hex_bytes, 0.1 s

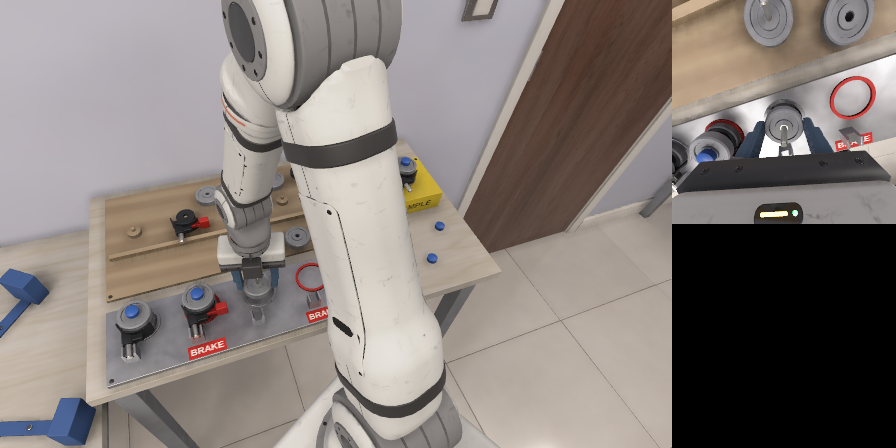R -108 666 413, 1 100 0, 99 -1 13, 54. Base. Camera 1594, 5 76 65, 100 -6 0

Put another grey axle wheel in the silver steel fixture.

7FD7FE83B80080080098C800800800
